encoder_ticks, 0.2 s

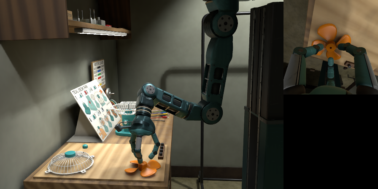R joints -6 1 116 37 -96 123, 393 101 64, 2 1 -100, -29 -96 -2, 46, tips 0 -32 152, 27 16 153, -27 15 152. Torso joints 772. Base. Camera 383 1102 495, 1 -98 -19, -100 0 -3
1979,2056,3373,2470,952,3453,46,0,-32,152,27,16,153,-27,15,152,772,0,0,2048

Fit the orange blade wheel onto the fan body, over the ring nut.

1973,2056,3333,2455,985,3452,46,0,-31,153,26,15,153,-27,16,152,772,0,0,2048
